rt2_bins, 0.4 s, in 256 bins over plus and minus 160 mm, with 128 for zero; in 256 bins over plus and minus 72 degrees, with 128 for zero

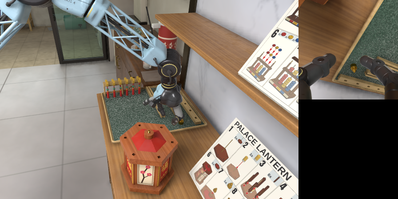R 776 -345 931, 17 5 -98, 8 99 7, 46, tips 0 -36 175, 30 125 157, 0 33 178, -30 124 157. Base. Camera 174 -806 1533, 59 57 -57, 71 -70 3

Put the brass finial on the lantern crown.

0 186 146 73 129 134 138 179 128 128 128 128 128 128 128 128 128 128 128 128 128 128 128
